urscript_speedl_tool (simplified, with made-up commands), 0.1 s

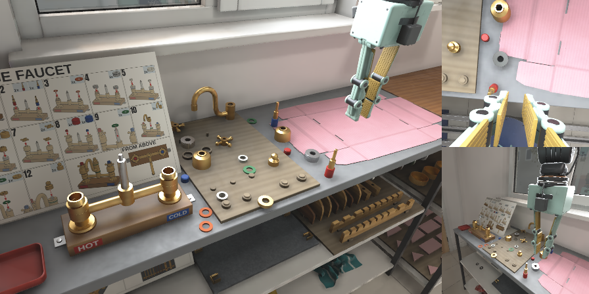R 345 340 690, 0 100 3, 90 -1 45, 24. Camera 1303, 3 56 83, 100 -5 0

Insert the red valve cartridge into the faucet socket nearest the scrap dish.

speedl(in_tool([-0.026, -0.153, 0.119, -0.02, -0.16, -0.09]), a=5)
rq_move(220)
